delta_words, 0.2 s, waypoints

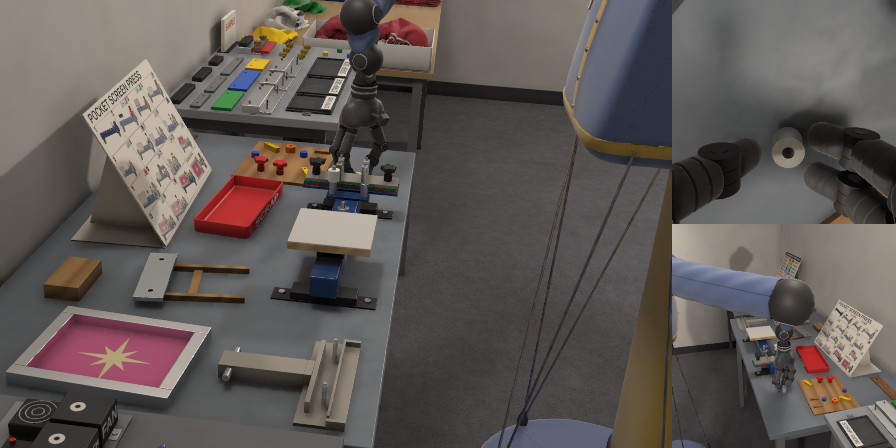R 92 763 1964, 0 100 0, -83 -1 -56, 30, tips 0 -27 176, 15 26 178, -15 26 178. Base. Camera 801, 2 42 91, 100 -5 0

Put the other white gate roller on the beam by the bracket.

R down 11 tipaway 0 close 1t500501500i500500500m500500501 B500500500
